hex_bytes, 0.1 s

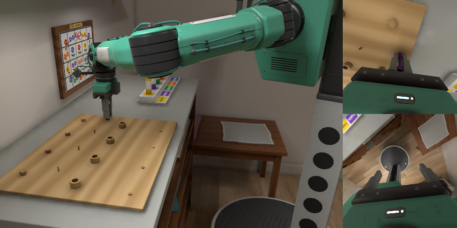R 311 90 1350, 0 100 0, 53 0 85, 110. L -213 393 961, 0 100 0, 17 0 99, 12. Base. Camera 426, 1 38 93, 100 -2 0

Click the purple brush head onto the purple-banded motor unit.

8008008008008008000007FF7FD7B9800800800FFF800800800
